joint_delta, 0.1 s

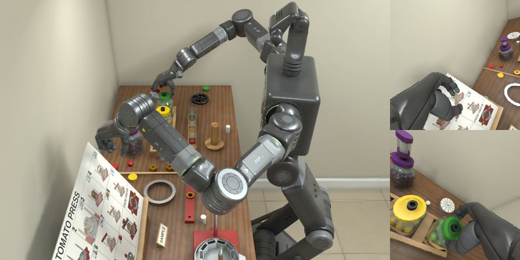R joints 100 63 -118 103 58 -43 54, 512 -321 136, 0 0 -100, 100 5 0, 52, tips 15 14 124, 24 81 125, 6 81 125, -10 43 56, -22 42 51. L joints 97 65 -68 93 89 -81 9, 499 348 387, 0 0 -100, -94 34 0, 26, tips 14 -26 124, 24 -67 125, 6 -67 125, -10 -40 66, -22 -39 60. Torso joints 387. Base. Camera 132 1196 1191, 12 -77 -63, -99 -15 0

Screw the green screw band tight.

R469450541521406303810485t502531493i498485498m500485497r500500500l500500500 L500501500500500500500501t500500500i500500500m500500500r500500500l500500500 B500500500
